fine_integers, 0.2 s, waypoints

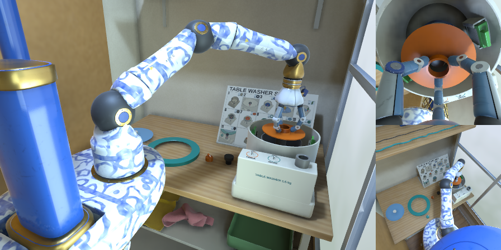R 480 -402 217, 0 1 -100, -86 -51 -1, 40, tips 0 -28 146, 25 14 146, -25 15 146. Base. Camera -396 -437 569, 83 40 -39, 43 -90 0
48003,-40167,21718,-27244,15500,15,4038,0,-2756,14583,2458,1419,14575,-2465,1455,14559,0,0,0

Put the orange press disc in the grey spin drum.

48122,-40141,20891,-27266,15511,-286,2559,0,-1293,14018,564,360,13715,-670,392,13738,24,-5,-1
